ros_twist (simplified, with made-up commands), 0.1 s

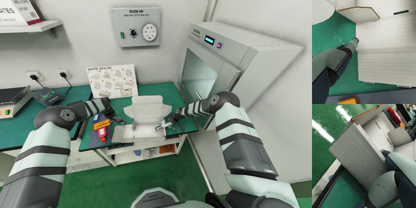R 515 -152 804, -1 -5 -100, 13 99 -5, 81, tips 13 -31 89, 18 110 90, 3 111 91, -10 111 88. L 574 205 848, -32 39 -86, -54 67 51, 23, tips 45 -88 63, 22 -120 82, 4 -127 88, -15 -122 82. Base. Camera 134 -16 1490, 69 -12 -72, -17 -99 0

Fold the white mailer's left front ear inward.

right_twist: {linear: {x: 0.017, y: 0.020, z: 0.026}, angular: {x: -0.46, y: 0.06, z: 0.12}}
right_gripper: {position: 0.081}
right_thumb: {thumb_x: 0.000, thumb_y: 0.000, thumb_z: 0.000}
right_index: {index_x: 0.000, index_y: 0.000, index_z: 0.000}
right_middle: {middle_x: 0.000, middle_y: 0.000, middle_z: 0.000}
right_ring: {ring_x: 0.000, ring_y: 0.000, ring_z: 0.000}
left_twist: {linear: {x: -0.010, y: 0.010, z: -0.060}, angular: {x: 0.03, y: 0.01, z: -0.01}}
left_gripper: {position: 0.024}
left_thumb: {thumb_x: 0.000, thumb_y: 0.000, thumb_z: 0.000}
left_index: {index_x: 0.000, index_y: 0.000, index_z: 0.000}
left_middle: {middle_x: 0.000, middle_y: 0.000, middle_z: 0.000}
left_ring: {ring_x: 0.000, ring_y: 0.000, ring_z: 0.000}
cmd_vel: {linear: {x: 0.000, y: 0.000}, angular: {z: 0.00}}
